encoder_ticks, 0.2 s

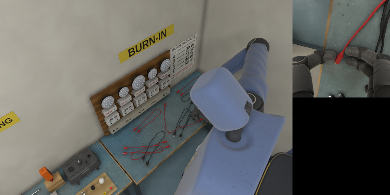R joints 73 80 -124 112 -47 -25 115, 392 -614 2, -3 -12 -99, 100 2 -3, 21, tips 0 -24 158, 15 18 157, -15 21 160. Torso joints 920. Base. Camera 8 395 1424, 47 -50 -73, -78 -61 -8
2881,2956,632,3317,1517,1762,3351,21,0,-24,158,15,18,157,-15,21,160,920,0,0,2048

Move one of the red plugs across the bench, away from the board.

2884,2956,634,3320,1506,1759,3356,27,0,-25,159,15,26,162,-15,21,160,920,0,0,2048
